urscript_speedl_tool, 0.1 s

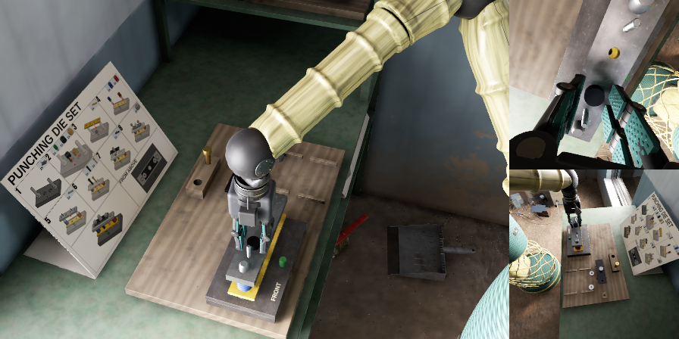R -14 913 690, 0 100 0, 98 0 -19, 35. Camera 1080, -1 72 69, 100 1 0

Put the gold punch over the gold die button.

speedl(in_tool([0.121, -0.073, -0.076, 0.00, 0.00, 0.00]), a=5)
rq_move(176)
